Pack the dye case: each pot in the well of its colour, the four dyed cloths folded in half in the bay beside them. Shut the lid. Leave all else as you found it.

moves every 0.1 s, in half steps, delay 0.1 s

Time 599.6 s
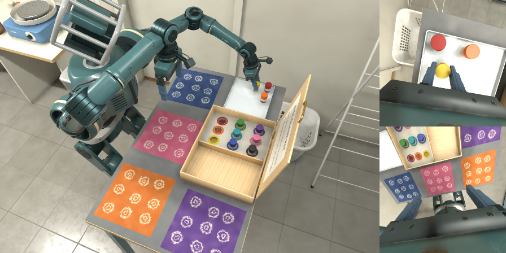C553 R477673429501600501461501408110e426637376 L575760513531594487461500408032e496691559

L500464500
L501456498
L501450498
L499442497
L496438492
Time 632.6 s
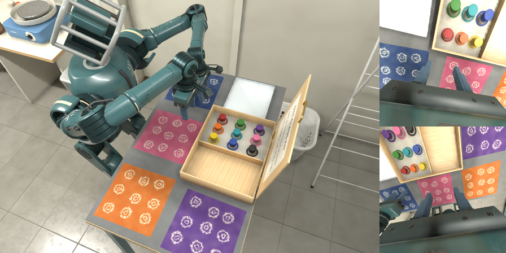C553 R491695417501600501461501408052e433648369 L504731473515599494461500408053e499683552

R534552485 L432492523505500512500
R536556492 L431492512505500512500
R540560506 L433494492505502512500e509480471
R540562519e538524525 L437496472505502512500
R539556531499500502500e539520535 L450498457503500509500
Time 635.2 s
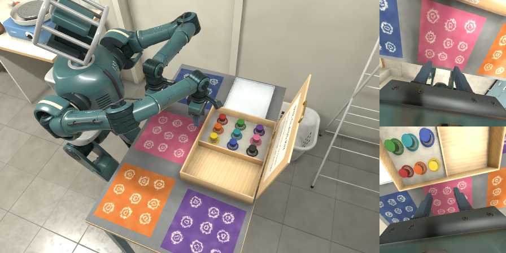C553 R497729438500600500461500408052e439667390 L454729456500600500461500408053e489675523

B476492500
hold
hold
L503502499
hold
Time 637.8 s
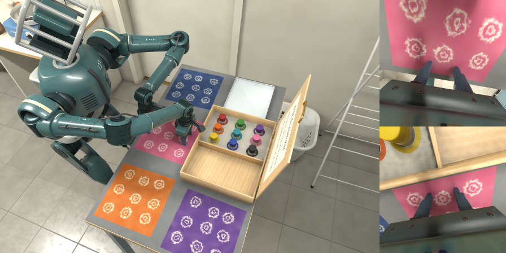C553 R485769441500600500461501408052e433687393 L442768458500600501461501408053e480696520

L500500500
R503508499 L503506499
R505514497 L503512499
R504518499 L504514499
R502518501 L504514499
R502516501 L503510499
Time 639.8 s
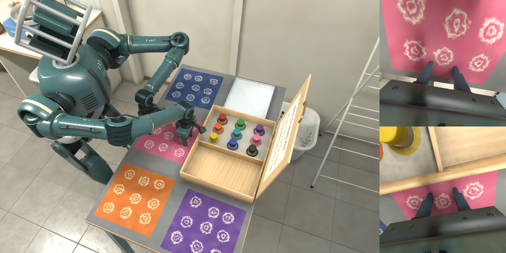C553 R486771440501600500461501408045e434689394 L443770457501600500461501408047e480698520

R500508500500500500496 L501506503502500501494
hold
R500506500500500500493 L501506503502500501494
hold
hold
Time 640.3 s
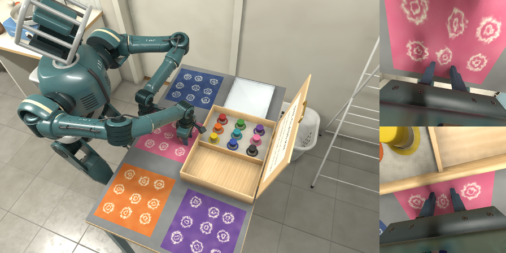C553 R486771440501600500461501408036e434689394 L443770457501600500460500408036e480698520

R500508500
R500508500499500502494 L501506503502498501494
hold
R500506500
hold
R500508500500500500494 L501506503502500501494
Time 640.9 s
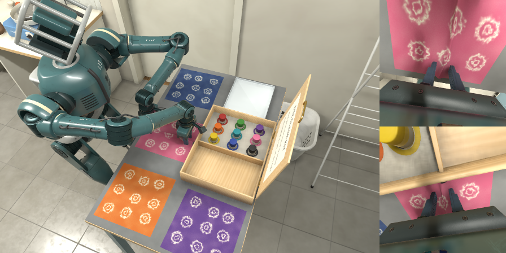C553 R486771440501600500461500408030e434689394 L443770457501600500461500408031e480698520

hold
hold
hold
R499506497499502502494 L501506503500500500494
hold
R500508500500500500500
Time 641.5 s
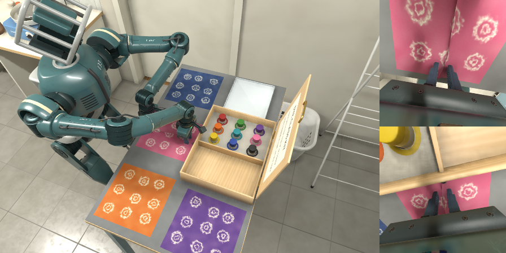C553 R486771440501600500461501408019e434689394 L443770457501600500461500408020e480698520

L499506502502500501497
hold
hold
R498506499500500500494 L499506502502500501496
hold
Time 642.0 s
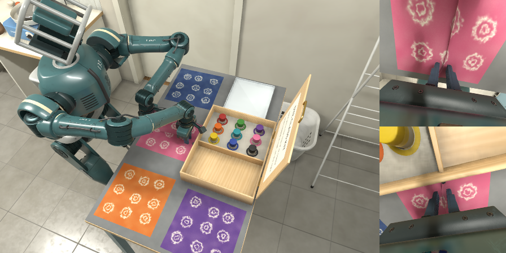C553 R486771440501600500461501408019e434689394 L443770457501600500461500408017e480698520

hold
R500508500
R500508500499500502495 L501506504502500501495
R500506500
hold
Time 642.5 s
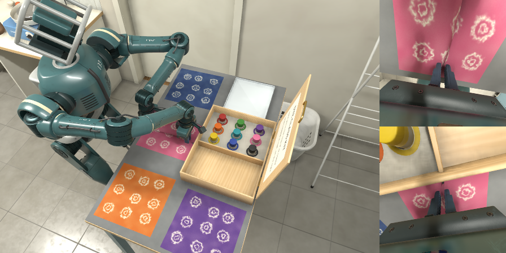C553 R486771440501600500461501408009e434689394 L443770457501600500461501408009e480698520

R500508500500500500497
hold
R499508497500500500506
hold
hold
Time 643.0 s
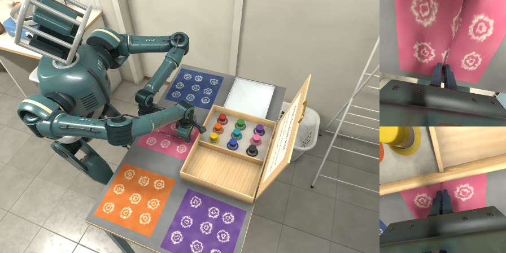C553 R486771440501600500461501408004e434689394 L443770457501600500461501408008e480698520

R498506499499500502495 L501506503502500501495
hold
R500508500
hold
hold
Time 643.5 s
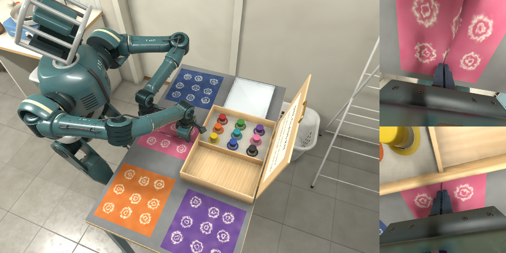C553 R486771440501600500461501408002e434689394 L443770457501600500461501408002e480698520

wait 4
R500504500 L499504502
R500500500 L499500502
R500492500 L501492503
R500482500 L499482502500500500500
R500472500 L500472500
R500466500 L500466500
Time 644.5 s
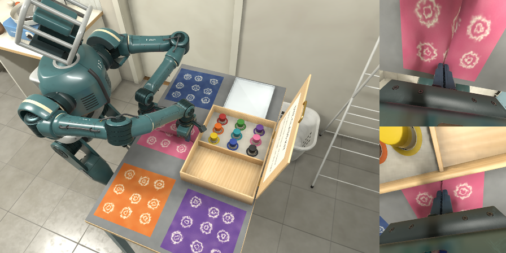C553 R486768440500600500461500408002e433688393 L443768458501600501461501408002e480697520

R500458500 L500458500
R500450500 L501452498
R501446498 L501446498
R503440499 L502438501
R500434500 L502432501
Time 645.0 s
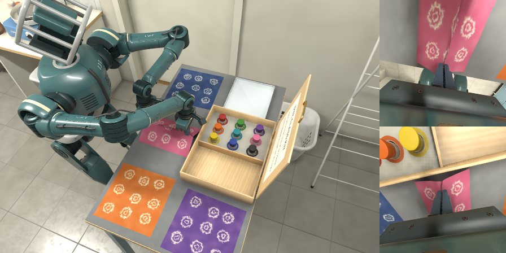C553 R486755440500600500461500408002e432681392 L443755457501600501461501408002e480690522

R500430500 L501432498
R500430500 L501432498
R500432500 L501432498
R500438500 L500436500
R503442499 L500442500e491464508
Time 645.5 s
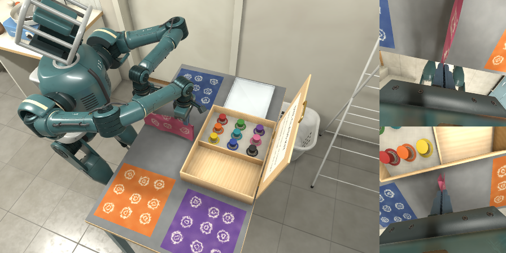C553 R486736440500600500461501408002e430672391 L443736458501600501461501408002e478680523

R503450499e491474508 L503452499
R500460500 L503458499
R500468500 L500466500
R500476500 L500476500
R500482500 L500484500
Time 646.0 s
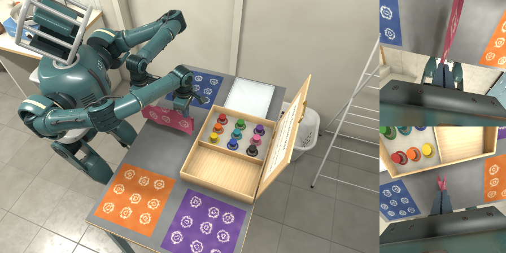C553 R486725440500600500461500408002e428666393 L443724458501600501461501408002e476673525

R500490500 L500490500
R500496500
hold
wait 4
B501500500
B507503500
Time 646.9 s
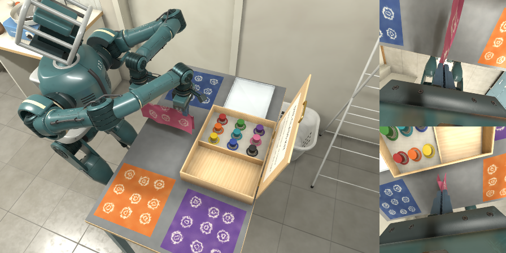C553 R486723440500600500461500408002e427665393 L443723458501600501461502408002e476672525

B517507500
B522510500
B517508500
hold
hold
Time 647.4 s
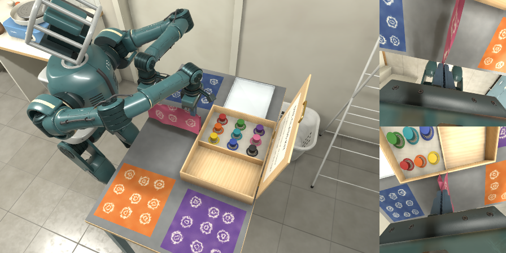C553 R495723440500600500461500408002e436665393 L452723458501600501461501408002e484672525

L496498499 B500500500
B502501500
B503501500
B504502500
B505502500
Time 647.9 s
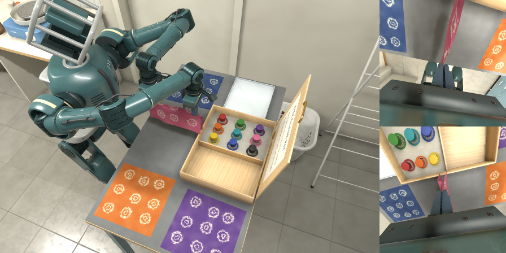C553 R495723440500600500461500408002e437665393 L452723458501600501461501408002e485672525

B506503500
B507503500
B507503500
B508503500
B508503500
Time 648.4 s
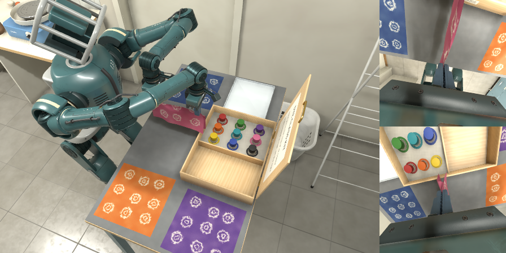C553 R499723440500600500461500408002e440665393 L456723458501600501461502408002e489672525

B509504500
B509504500
B509504500
B509504500
B510505500
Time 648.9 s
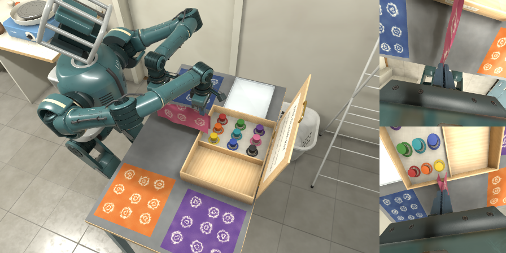C553 R504723440500600500461500408002e445665393 L461723458501600501461502408002e494672525

B510505500
B510504500
B510504500
B510504500
B509504500
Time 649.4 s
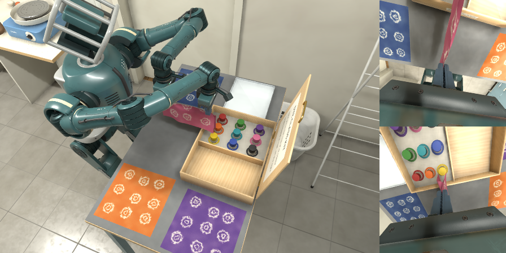C553 R510723441500600500461500408002e451665393 L467723458501600501461502408002e500672525

B509504500
B509504500
B509504500
B508504500
B507503500
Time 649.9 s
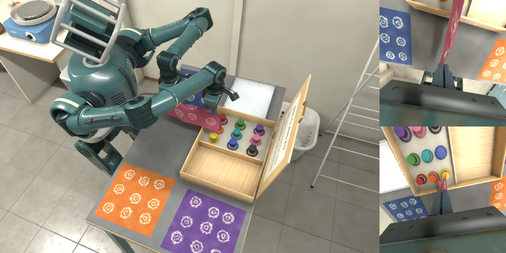C553 R515723441500600500461500408002e457665393 L472723458501600501461502408002e505672525

B507503500
R500500500 B506503500
B505502500
B505502500
B504502500
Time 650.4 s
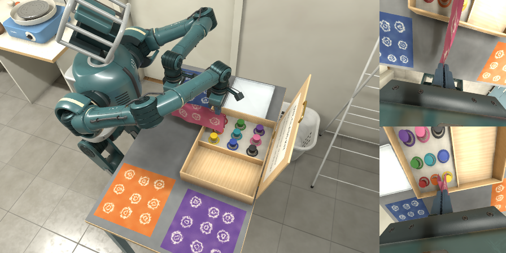C553 R519723441500600500461500408002e460665394 L476723458501600501461501408002e509672525

B503502500
B502501500
B502500500
hold
hold
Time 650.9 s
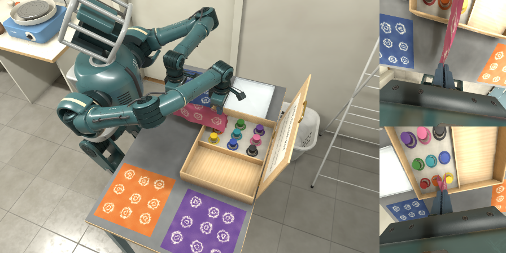C553 R521723441500600500461500408002e462665394 L478723458501600501461502408002e511672525

hold
hold
hold
hold
hold
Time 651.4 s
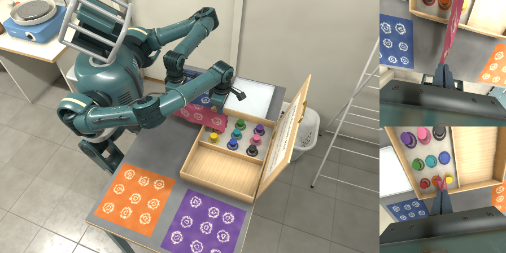C553 R521723441500600500461500408002e462665394 L478723458501600501461502408002e511672525

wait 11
R503500497 L503500497
R506500494 L506500494499500497500
R512502489499500497500 L512502489
R517502484497500495500 L517502484497500495500
R524502478498500493500 L525502479496500492500
R530502472498500493500 L529504473497500491500
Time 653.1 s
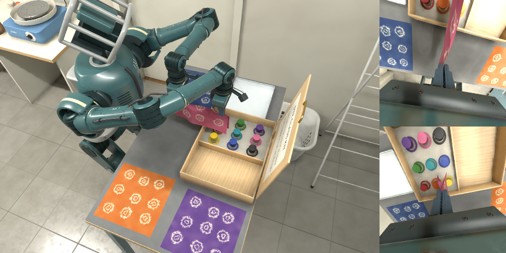C553 R523723439502600499461500408002e462666393 L480723456503600500461501408002e511672524

R536504465496500492500 L537504468497500489500
R543504461495500490500 L543504461495500488500
R550504455495500488500 L550504455492500487500
R553504451493500487500 L553506451492500485500
R553504451493500487500 L553504451493500483500
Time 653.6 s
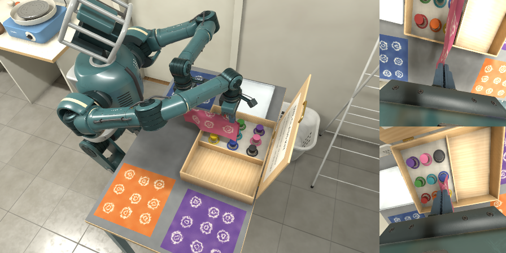C553 R534724429510599496461501408002e463669393 L491723446513599496461501408002e511673519

R550502453495500488500 L550504453493500483500e498494474
R545504457495500488500 L547504458494500486500e496494478
R542504461495500490500 L543502463495500488500
R535502467497500491500 L535502469495500490500
R529500473498500493500 L529502473494502492500
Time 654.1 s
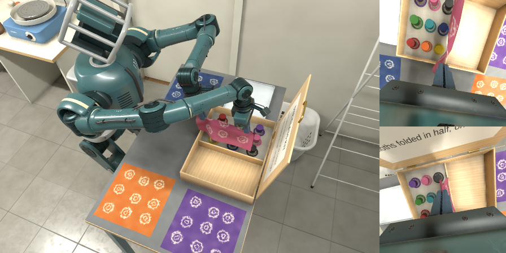C553 R547725417521597492461500408002e466673395 L504724434526596491461502408002e511672512

R524500478497500495500 L524502478496502492500
R520502483497500495500 L518500483498500493500
R514502490 L512500489
R506500494499500497500 L508500494499500497500
R503500497
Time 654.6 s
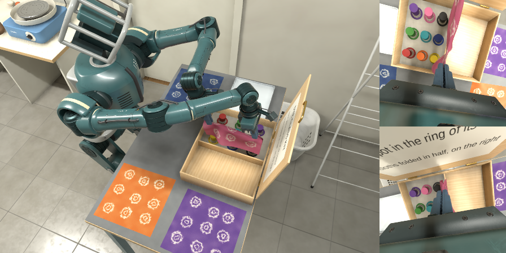C553 R553725411525596490461501408002e467676398 L510725429532594488461502408002e511673509

L500500500
hold
hold
hold
hold
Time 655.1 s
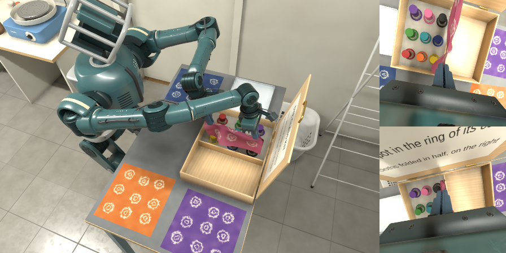C553 R554725411526596490461500408002e467676398 L511725429532594487461501408002e511673509

hold
hold
R501500498 L497498497499500502500
R501502496 L495500494
R501508496 L495506494501498503500
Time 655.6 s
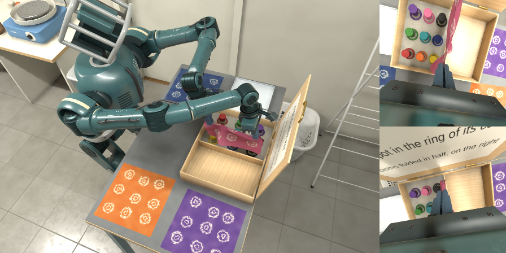C553 R554725411526596490461500408002e467676398 L510724428532594487461501408002e511673509

R499512496 L497512495501498503500
R499518496501500503500 L499518496501500504500
R497524495 L499524496502500507500
R497530497 L497530495504500508500
R496532492501500503500 L494532492504500508500
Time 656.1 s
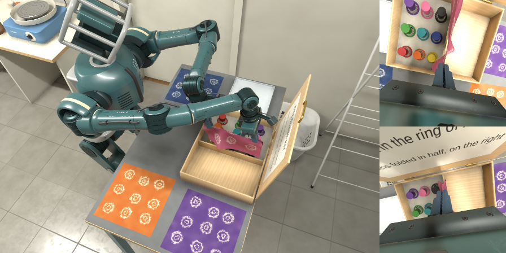C553 R554730410525596490461501408002e467678397 L510729427528595489462501408002e511675507

R494534486 L493534487503500509500
R493536481501500503500 L493536483503500509500
R489534476501500503500 L489532476503500509500
R487528473501500503500 L486528471504500508500
R485524468501500503500 L487524469
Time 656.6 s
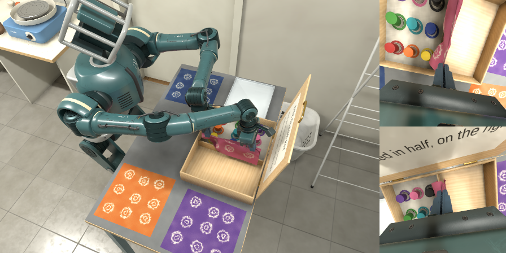C553 R552739405522597491461501408002e467682392 L508738422520598492461500408002e511681501

R485522466501500504500 L487522469
R485520466 L485520466499500502500
R485520468501500503500e489498474 L483520466
R483520466501500503500 L483520466
R485518466501500503500 L485520466
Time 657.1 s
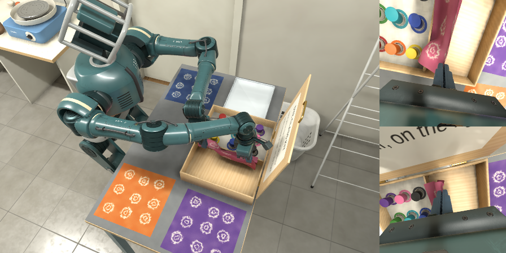C553 R548745396520598492461500408002e464683384 L504744413518598493462501408002e509685492

R485522466501500503500 L487522467
R485522466501500503500 L485522466
R487524469501500503500 L487524469501500503500
R488528471501500503500 L488528471
R489534476 L489532476
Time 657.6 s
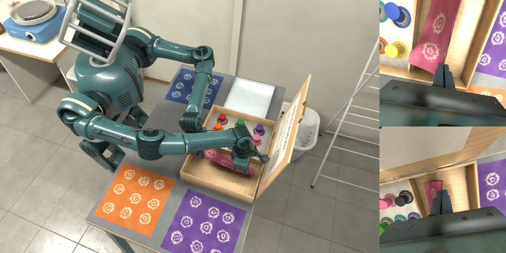C553 R544751387517598493461501408002e462685377 L500750404517598494462501408002e505688482

R490534478 L489534480
R493534483 L491534482
R494534486 L494534486
R494530486 L494530486
R493526487 L495528488
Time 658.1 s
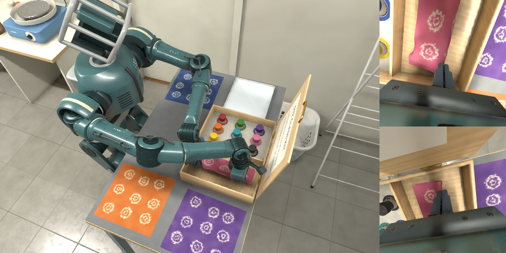C553 R542760382517598494461501408002e460689374 L498759399516598494462501408002e502694476

R495524490 L495522490
R496520492 L496520492
R498516493 L495516494
R497512495 L497512495
R499508496 L499508496
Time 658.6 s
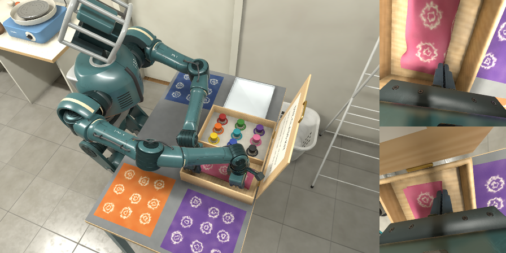C553 R541765379517598494461501408002e460692373 L497765397516598494462501408002e500697473

R499504497
L500502500
R500500500
hold
hold
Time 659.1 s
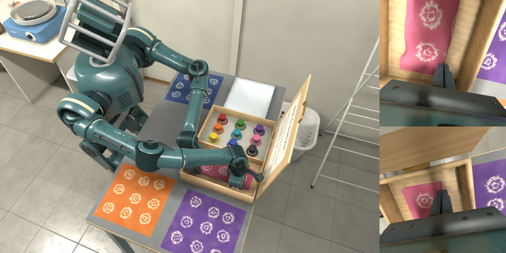C553 R541766379517598493461501408002e459693372 L497766396516598494462501408002e500698473

hold
hold
hold
hold
R500500500500500500512 L500500500500500500512
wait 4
R498498493 L497498495
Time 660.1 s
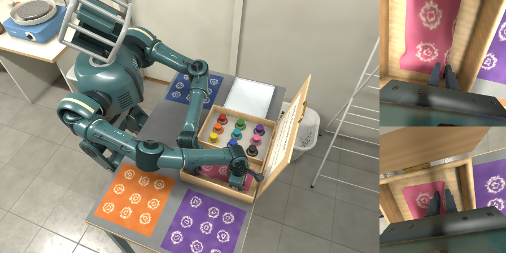C553 R541766379517598493461501408014e459693372 L497766396516598494462501408014e500698473

R495496488 L495496488
R492490485 L493490483
R494486486 L492486485
R495478488 L495478488
R498474493 L499472491
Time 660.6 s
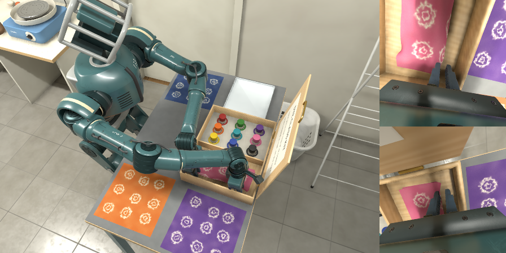C553 R539764375517598493461501408014e458692370 L495763393516598494462501408014e498697470

R499476497 L499476496
R498480499 L500480500
R500474500 L500474500
R500462500 L500462500
R500448500 L500448500
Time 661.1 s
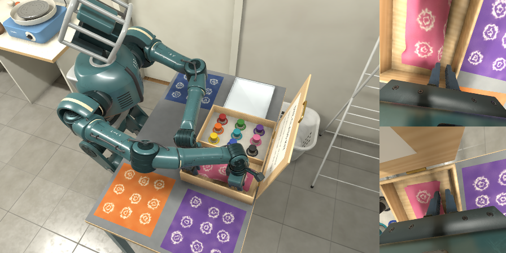C553 R539757375517598493461501408014e457688369 L495756392516598494462501408014e498694470

R499438502500500500538 L501438504500500500538
R500434515 L500434515
R497438529e497460510 L497440530
R494450546 L494452546
R490464558 L492466558
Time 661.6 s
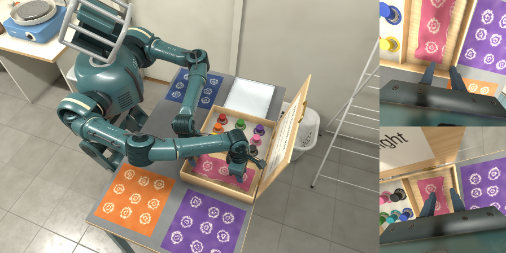C553 R539740379517598493461501408039e456680369 L494740397517598494461500408041e500685473

R490478566501500503500 L492480567501500503500
R491486569503500505500 L489490570503500505500
R491492570502500507500 L488492572502500507500
R488492572502500507500 L488492572502500507500
R488492574503500505500 L488492572505500506500
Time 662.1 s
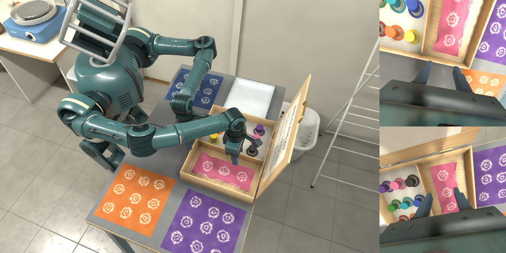C553 R535736397514599495461500408052e457674374 L491735415514599494461500408052e507681489

R488492572503500505500 L489492570505500506500
R489492570503500505500 L489492570504500508500
R488492572503500505500 L490492572502500507500
R488492572502500507500e515490538 L488492572503500505500e508494561
R488492572502500507500e514490542 L488492572505500506500e506492561
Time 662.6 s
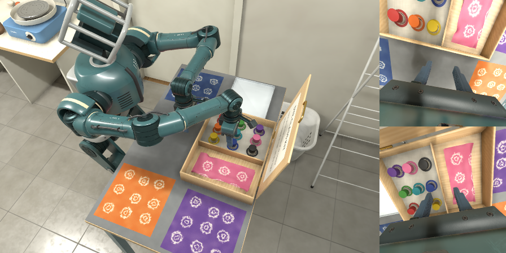C553 R532733417509600497461500408052e461672382 L488733435508600496461500408052e512681505

R489492568503500505500 L489492568504500508500e504496560
R490492566503500505500 L490492566502500507500
R491494564503500505500 L491492564503498505500
R492494560503500505500 L490494560503498505500
R492494552503500505500 L492494552503500505500
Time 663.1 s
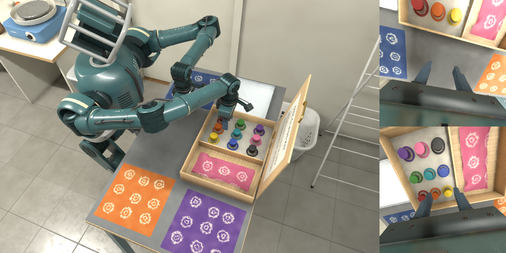C553 R529731435503600498461500408052e464671393 L485731453504600498462500408052e513680522

R492494548 L492494548
R493496544501500503500 L493494542503500503500
R494496540 L494496538503500503500
R496496532501500503500 L496498532501500503500
R496496526 L496498528
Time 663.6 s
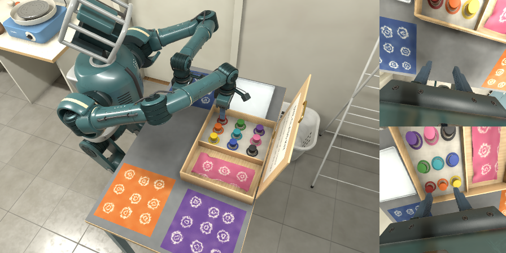C553 R526730447500600500461500408052e466672402 L483730465501600500462500408052e512681534

R496498520 L495498522
R497498516 L497498516
R498498512 L499498510
R500500508 L500498506
hold
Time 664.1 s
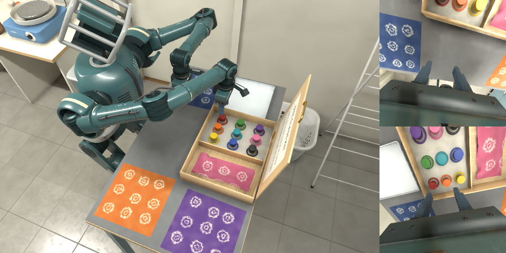C553 R526730452500600500461500408052e467672405 L483730470500600500462500408052e510681540

hold
hold
B496502500
B486508500
B472515499
B460521499
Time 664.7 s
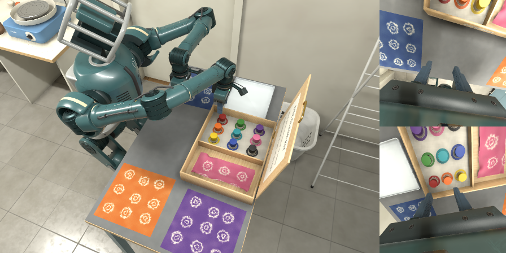C553 R523730455500600500461500408052e465672408 L480730473500600500462500408052e509681542

B455524498
B458523498
R503500499 B466518499
B479511500
hold
